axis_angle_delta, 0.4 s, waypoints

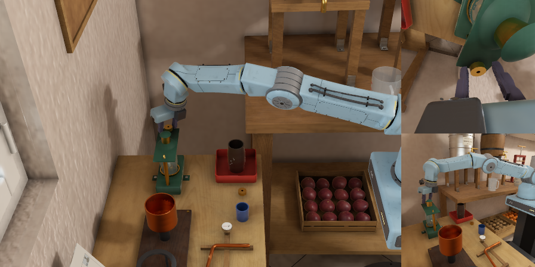R 799 -179 167, 18 -10 -98, 79 61 8, 40. Camera 544 1181 1224, 10 -78 -62, -100 -7 -6

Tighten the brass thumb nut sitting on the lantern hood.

position: 0.2 0.4 0.0; rotation: 0.15 -0.06 -0.99 3.1; gripper: 1.7
